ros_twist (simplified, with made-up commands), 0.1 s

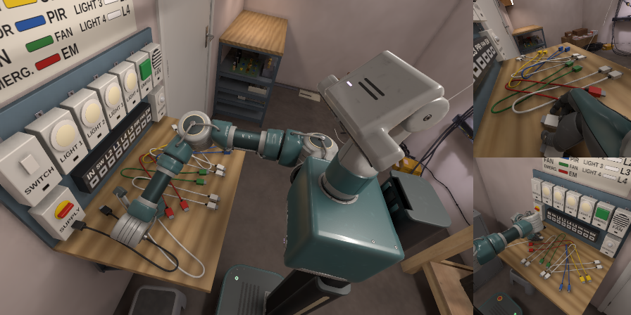R 557 -82 18, 60 -37 -71, -59 -80 -8, 22, tips 15 21 124, 15 72 125, 6 44 74, -10 40 66, -22 39 59. Base. Camera 253 312 738, 3 -71 -71, -97 -19 15

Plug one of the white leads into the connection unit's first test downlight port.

twist: {linear: {x: -0.018, y: 0.000, z: 0.003}, angular: {x: -0.12, y: 0.12, z: 0.00}}
gripper: {position: 0.022}
thumb: {thumb_x: 0.000, thumb_y: 0.000, thumb_z: 0.000}
index: {index_x: 0.000, index_y: 0.000, index_z: 0.000}
middle: {middle_x: 0.000, middle_y: 0.000, middle_z: 0.000}
ring: {ring_x: 0.000, ring_y: 0.000, ring_z: 0.000}
little: {little_x: 0.000, little_y: 0.000, little_z: 0.000}
cmd_vel: {linear: {x: 0.000, y: 0.000}, angular: {z: 0.00}}
